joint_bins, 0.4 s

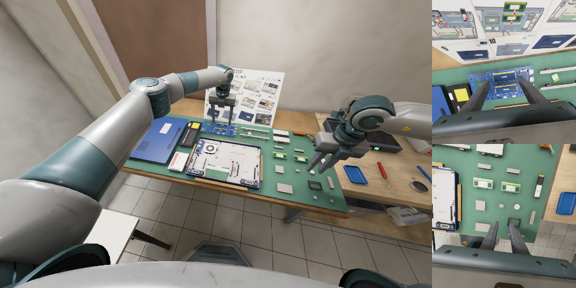R joints 105 68 -110 131 -90 82 -110, 448 -351 118, 0 0 -100, -15 -99 0, 31. L joints 87 3 -96 46 -89 83 -144, 769 20 60, 0 0 -100, -14 -99 0, 82. Torso joints 725. Base. Camera 134 3 597, 65 5 -76, 8 -100 0

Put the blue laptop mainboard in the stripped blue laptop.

128 127 128 128 128 128 129 62 128 129 128 130 128 128 129 164 128 128 128 128
